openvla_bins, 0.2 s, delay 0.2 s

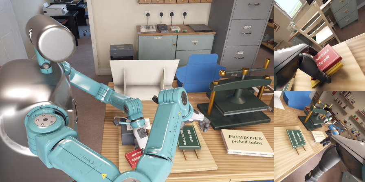R 190 157 742, 0 85 53, 88 -25 39, 96, tips 15 -18 120, 21 112 121, 4 112 122. L 22 285 896, 1 86 52, -49 -44 75, 83, tips 15 2 125, 22 -96 126, 4 -96 125. Base. Camera 755, -1 -85 -53

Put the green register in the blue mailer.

135 129 160 129 144 137 255 128 128 128 128 128 128 128 128 128 127 102 116 128 122 125 181 128 128 128 128 128 128 128 128 128 128 128 128
